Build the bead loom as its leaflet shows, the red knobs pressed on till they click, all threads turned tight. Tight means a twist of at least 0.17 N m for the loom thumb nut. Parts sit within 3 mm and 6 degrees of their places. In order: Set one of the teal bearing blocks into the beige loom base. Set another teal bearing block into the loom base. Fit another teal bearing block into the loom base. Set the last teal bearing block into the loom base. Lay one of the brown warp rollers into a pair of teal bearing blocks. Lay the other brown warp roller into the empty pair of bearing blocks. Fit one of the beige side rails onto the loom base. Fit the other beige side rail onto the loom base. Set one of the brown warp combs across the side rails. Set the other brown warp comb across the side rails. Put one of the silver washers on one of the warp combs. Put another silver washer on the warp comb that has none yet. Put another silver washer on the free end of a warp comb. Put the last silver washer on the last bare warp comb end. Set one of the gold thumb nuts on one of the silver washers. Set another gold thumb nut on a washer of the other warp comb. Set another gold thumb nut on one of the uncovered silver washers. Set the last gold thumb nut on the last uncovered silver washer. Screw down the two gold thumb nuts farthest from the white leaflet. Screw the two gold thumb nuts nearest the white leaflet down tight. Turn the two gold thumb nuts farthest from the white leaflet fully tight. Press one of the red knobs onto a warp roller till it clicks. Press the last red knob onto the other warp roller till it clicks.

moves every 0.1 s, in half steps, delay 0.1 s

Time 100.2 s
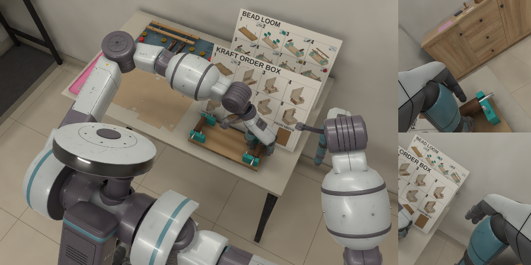C558 R582734388500600500546500589119t521486652i530630654m506630655e580745271 L541801418499600500412499547021t522471653i522414655m509446589e417733481

L500482500m500500502e497486499
L496464502500496500500t500499500i501505499e492470497
Re499498498 L487444506500490500500t500496500i501507499e478458499
L471436513499484498500e459448505
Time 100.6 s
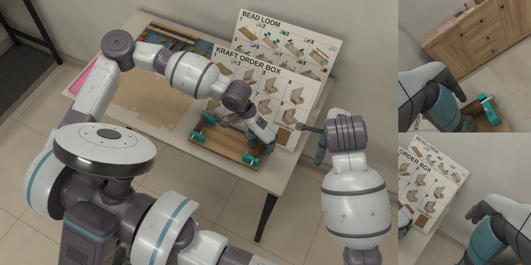C558 R582734388500600500546500589119t521486652i530630654m506630655e580745271 L541798418499600500411499546018t522469653i523415655m509446592e417731481

L440452527500478500500t499496500i500502500
L416464542500474500500t499500500
L396484556500474500500t500496499i500504499m500500499e381472518
L387496562500474500500t500499500i500501500m500500501e369478515
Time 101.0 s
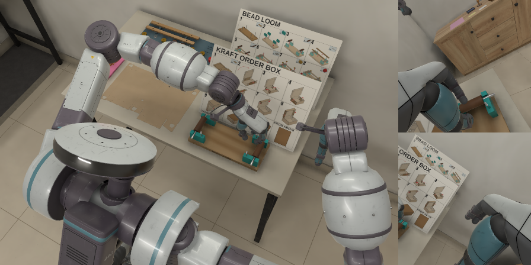C558 R582734387500600500546500589119t521486652i530630654m506630655e580745271 L533788422500600500406500535011t521465653i523420654m509446592e403721483

L386500569500472500500t500498500i500501500m499500500e364484509
L387504571499472503500t500502501i500497501m500500501e362498505
L392500577501472502500t500499500i500499500e365500497
L396502580501474502500t500500501i500499500e369506491
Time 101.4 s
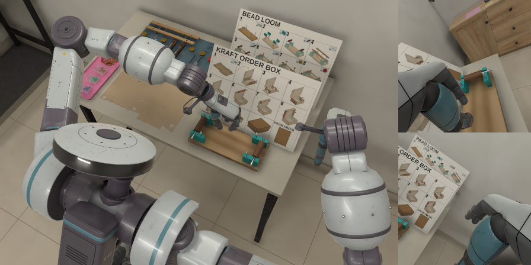C558 R581734387500600500546500589119t521486652i530630654m506630655e580745271 L510787435501600499401501516009t521463653i523422654m508446593e375719485

L400500585501474502500t500499500e373510485
L402500590499472503500e379518480
L407500596499472503500e386516475
L414502600501472502500e395520472
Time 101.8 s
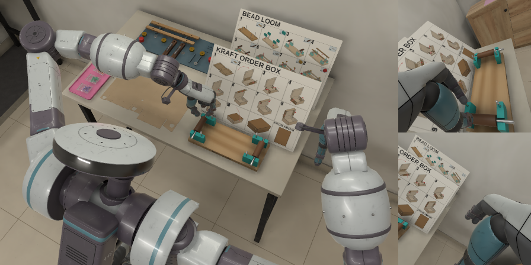C558 R581734387500600500546500589119t521486652i530630654m506630655e580745271 L488786451501600500400501497010t521463654i524421655m509446593e348721482

L420500604501474502500e408520471
L423502607501472502500e419520471
L430500613501472502500e430516472
L436502616501472502500e441518476
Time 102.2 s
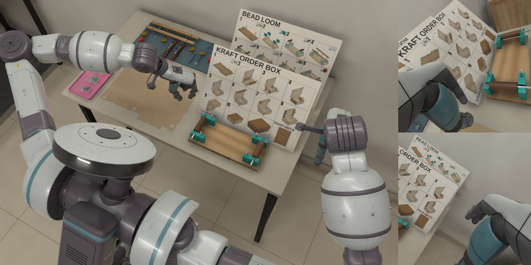C558 R582734388500600500546500589119t521486652i530630654m506630655e580745271 L469787475501600499403501475009t522463653i524421655m509446593e328726476

L443504618501474502500e459514481
L451508621503472501500e470514487
L457512624503472501500e484514494
L464516626501472502500e498510501
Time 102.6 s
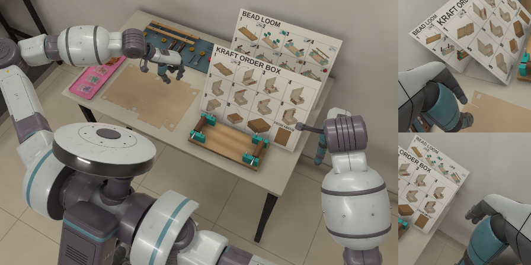C558 R581734388500600500546500589119t521486652i530630654m506630655e580745271 L457787495500600499409500460009t522463653i524421655m509446593e318729472

L472520627501472502500e510506507
L479520628503472501500e516506510
L484520630503472501500e527506516
L491520631502472499500e538502520
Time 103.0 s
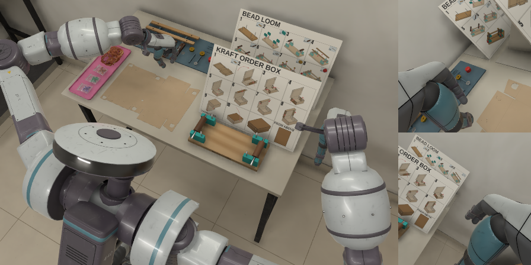C558 R582734388500600500546500589119t521486652i530630654m506630655e580745271 L450791524500600499420499440009t522463653i524421655m509446593e319731473

L497520631502472499500e551500525
L502522631503472501500e559504528
L506520631503472501500e569504531
L513520630503472501500e578504533
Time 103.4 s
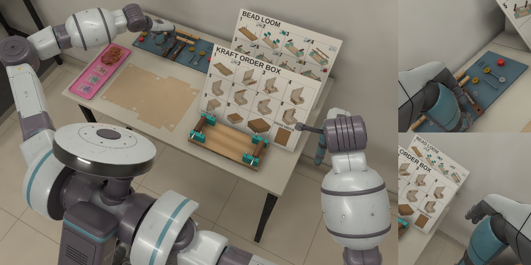C558 R581734387500600500546500589119t521486652i530630654m506630655e580745271 L448795548500600498431499427009t522463653i524421655m509446593e329732478

L515520627504474500500e586508531
L519518621504474500500e590512530
L521516611504476500500e593512526
L522516593503480501500e589516522
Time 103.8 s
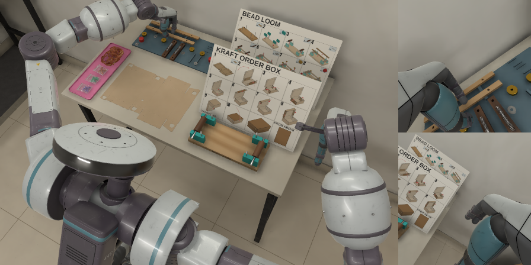C558 R582734388500600500546500589119t521486652i530630654m506630655e580745271 L449799574500600499446499416009t522463653i524421655m509446593e346733484

L518510569503486501500e570512515
L513510543503490501500
L509502520
hold
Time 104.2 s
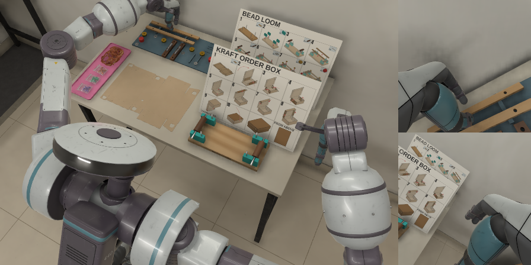C558 R582734388500600500546500589119t521486652i530630654m506630655e580745271 L452802592500600499458499409009t522463653i524421655m509446593e360736487

hold
hold
hold
L500510500502500499500
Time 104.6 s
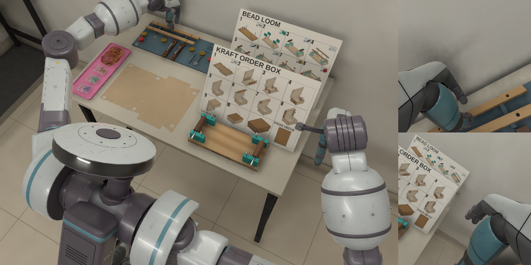C558 R582734388500600500546500589119t521486652i530630654m506630655e580745271 L453802593500600500459500409009t522463653i524421655m509446593e361736488

L498520501
L497530499503500501500
L497532499
L500528500
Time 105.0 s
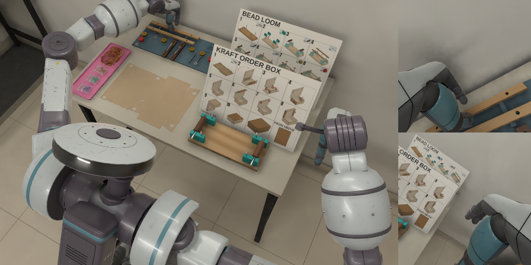C558 R582734388500600500546500589119t521486652i530630654m506630655e580745271 L452805593500600501459501409009t522463653i524421655m509446593e360738488

L500516500502500499500t500498500
L502506499t500495500i500503500
L500502500500502500500
Lt500495500i500504500
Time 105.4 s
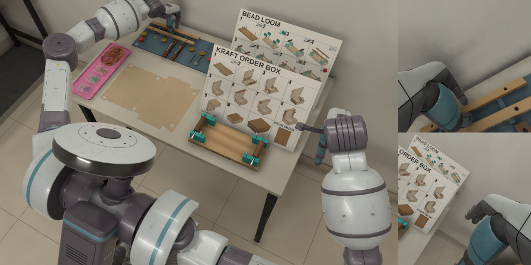C558 R582734388500600500546500589119t521486652i530630654m506630655e580745271 L452809593500600502459502409007t522461653i524421655m509446593e360740488

L500500500500500500500t500495500i501504500
Lt499500500i500499500
Lt500494498i501506498m500500498
Lt501487496i502513496m500501496
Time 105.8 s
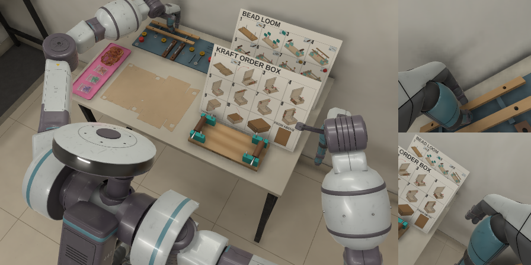C558 R582734388500600500546500589119t521486652i530630654m506630655e580745271 L452809593500600502458502409002t522458654i524423655m509446593e360740488

Lt502482494i503518494
L500498500m500500496
L498488496t502482494m500500496
L497472488m500500496e490478498
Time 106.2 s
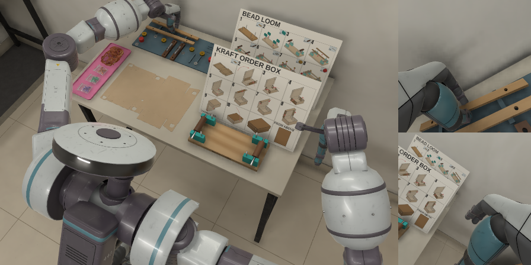C558 R582734388500600500546500589119t521486652i530630654m506630655e580745271 L452809593500600502458502409000t521456653i524425654m509447589e360740488

L495444469t503483494m500500496e469462490
L491418451e454452486
L486406430m500500496e440448479
L483412413e432452476
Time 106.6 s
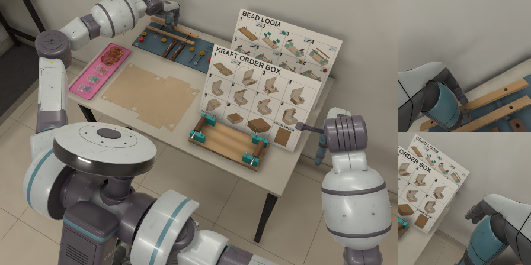C558 R582734388500600500546500589119t521486652i530630654m506630655e580745271 L451799587500600502458502409000t521456653i524425654m509446584e354733486

L482436396m500499497e423460471
L482466381496498502500e423476471
L484484371e428482471
L483496365m500499499e430490470
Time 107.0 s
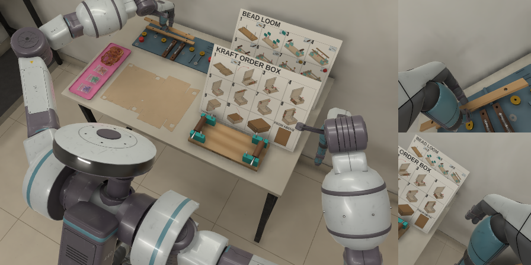C558 R582734388500600500546500589119t521486652i530630654m506630655e580745271 L448786567500600503459503409000t521456653i524425654m509445580e339725480

L486502362e434494470
L490502360e444494473
L496504359e454514481
L500502359e463520486
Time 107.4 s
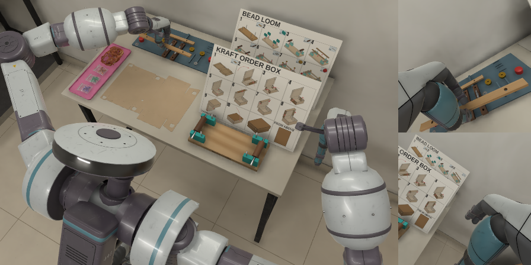C558 R581734388500600500546500589119t521486652i530630654m506630655e580745271 L445785540500600503459503409000t521456653i524425654m509444579e325724474

L505504360
L510500362
L519500362e504486500
L526502363496500502500e524484509
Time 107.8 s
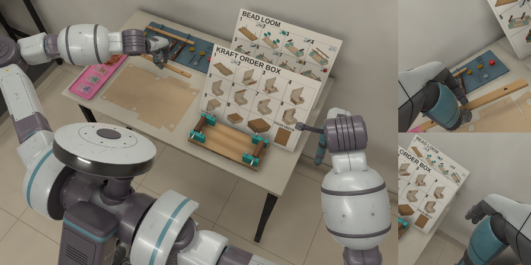C558 R581734388500600500546500589119t521486652i530630654m506630655e580745271 L446785515500600503459503409000t521456653i524425654m509444579e319726472

L536500365e540496521
L544502368
L557502373
L568502379
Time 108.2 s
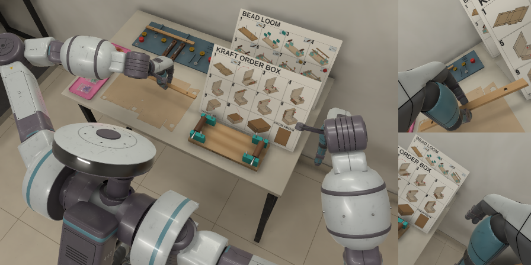C558 R581734387500600500546500589119t521486652i530630654m506630655e580745271 L453785484501600502460502409000t521456653i524425654m509444579e326725475

L583502386t504483494e632460535
L594500396e651458529
L604498409e660460520
L612500423e663472512
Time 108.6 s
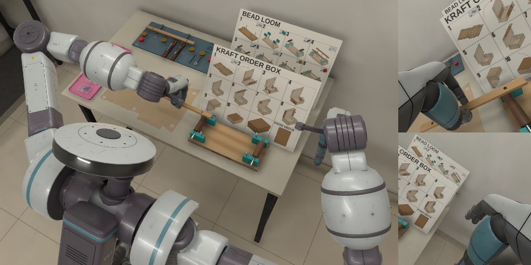C558 R581734388500600500546500589119t521486652i530630654m506630655e580745271 L469785461500600502459502409000t522456653i524425654m509444579e352717482

L621500437e661478502
L626500448e656484491
L625500461e640490485
L622502474e623498482
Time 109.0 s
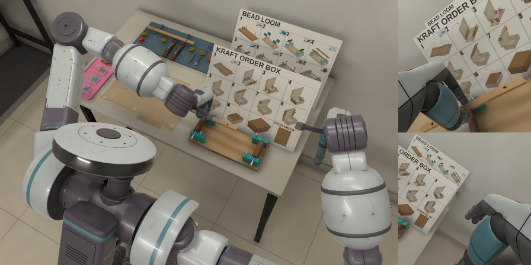C558 R582734388500600500546500589119t521486652i530630654m506630655e580745271 L490785448500600501459501409000t522456653i524425654m509444579e385712483

L603506485e599504482
L579514491e573512487
L548518498e543516494
L522516501e519510498
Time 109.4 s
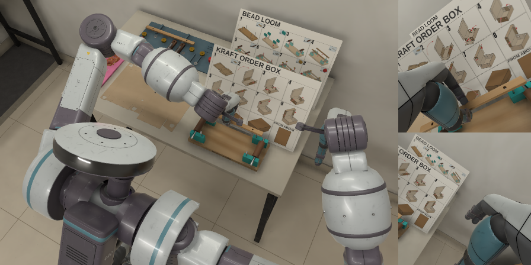C558 R582734387500600500546500589119t521486652i530630654m506630655e580745271 L515786443499600501459501409000t522456653i524425654m509444579e407712479

L505510502
hold
hold
hold
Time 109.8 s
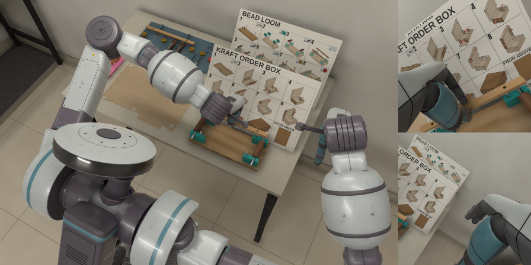C558 R581734388500600500546500589119t521486652i530630654m506630655e580745271 L518789443500600501459501409000t522456653i524425654m509444579e410714479

L500500500501498497500
L497504499505498496500
L496506500505498498500
L497506499
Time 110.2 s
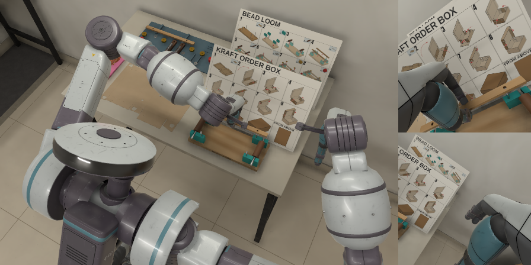C558 R582734388500600500546500589119t521486652i530630654m506630655e580745271 L517789443502600503460504408000t522456653i524425654m509444579e410714479

L500506500
L500510500
L500512500
L500514500
